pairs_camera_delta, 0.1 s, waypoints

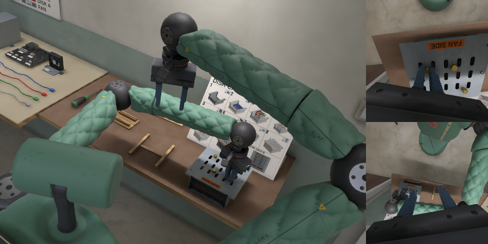R -35 -51 958, -13 78 61, -99 -16 0, 54. L 174 205 1307, -13 78 61, -63 -54 56, 13. Base. Camera 1034, 13 -78 -61

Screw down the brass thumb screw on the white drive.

R: position x=-1 y=+0 z=+1 rotation rx=+0.3 ry=+0.0 rz=-0.1 | L: position x=+0 y=+0 z=+0 rotation rx=-3.5 ry=+21.0 rz=+16.6 grip=-13 | base forward=+0 left=+0 turn_left=+0.0
